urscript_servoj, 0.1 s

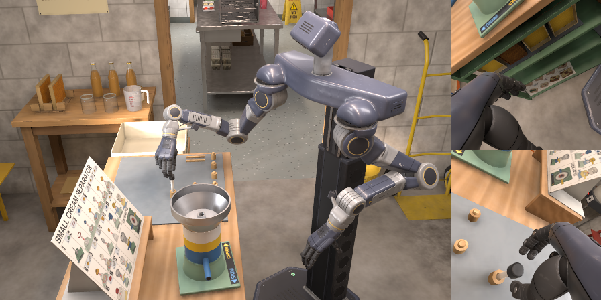R joints 78 43 -53 87 69 -93 -56, 438 -389 131, 0 0 -100, 71 71 0, 40, tips 15 19 124, 23 74 125, 6 74 125, -10 40 66, -21 39 60. L joints -28 -53 38 134 40 -67 -24, 204 253 50, -23 7 -97, -89 39 23, 96, tips 15 12 123, 21 -106 124, 4 -106 125, -13 -107 121, -28 -104 102. Torso joints 619. Base. Camera 1064 1043 1093, -46 -74 -49, -84 54 -2
servoj([1.3610, 0.7505, -0.9310, 1.5248, 1.1983, -1.6166, -0.9794]) # right
rq_move(149) # right
set_thumb([0.015, 0.019, 0.124]) # right
set_index([0.023, 0.074, 0.125]) # right
set_middle([0.006, 0.074, 0.125]) # right
set_ring([-0.010, 0.040, 0.066]) # right
set_little([-0.021, 0.039, 0.060]) # right
servoj([-0.4967, -0.9272, 0.6672, 2.3360, 0.7065, -1.1638, -0.4115]) # left
rq_move(0) # left
set_thumb([0.015, 0.012, 0.123]) # left
set_index([0.021, -0.106, 0.124]) # left
set_middle([0.004, -0.106, 0.125]) # left
set_ring([-0.013, -0.107, 0.121]) # left
set_little([-0.028, -0.104, 0.102]) # left
set_torso([0.619])
set_base([0.000, 0.000, 0.0000])

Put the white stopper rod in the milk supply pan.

servoj([1.3663, 0.7216, -0.9429, 1.5086, 1.1772, -1.5946, -1.0087]) # right
rq_move(169) # right
set_thumb([0.015, 0.023, 0.124]) # right
set_index([0.023, 0.070, 0.125]) # right
set_middle([0.007, 0.070, 0.125]) # right
set_little([-0.021, 0.039, 0.059]) # right
set_base([0.000, 0.000, 0.0002])
